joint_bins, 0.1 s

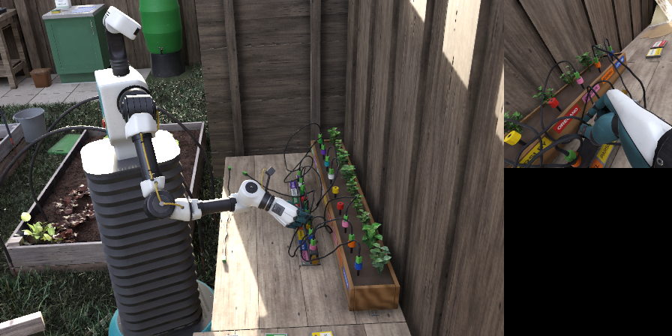R joints -7 35 91 -25 -41 140, 489 -509 88, 85 6 -53, 7 -100 0, 0, tips 14 37 124, 16 56 125, 6 44 74, -10 40 66, -22 39 60. Torso joints 420. Base. Camera -161 -1841 1066, 29 84 -47, 93 -35 -6

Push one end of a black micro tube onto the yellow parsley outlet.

127 128 127 127 129 129 0 128 129 128 128 127 128 128 128 128 128 128 128 128 128 128 128 128 128 128
